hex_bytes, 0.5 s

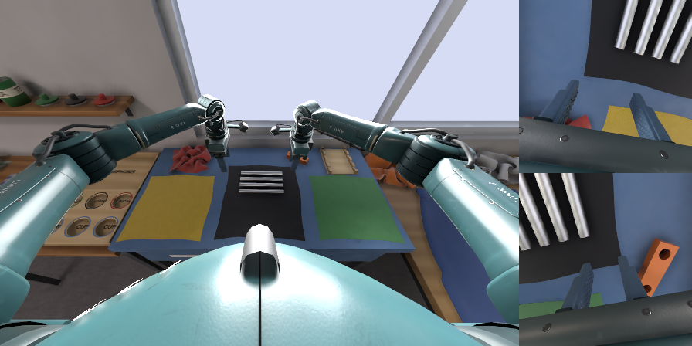R 128 474 465, -5 100 0, 0 0 100, 34. L -127 455 457, 4 100 0, -1 0 -100, 69. Base. Head 0 49. Camera 1319, 0 75 66, 100 0 0

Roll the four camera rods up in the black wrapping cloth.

7ED7F18E47F07FF811AFB8A975C9DA8027FF80FB01800800800800800
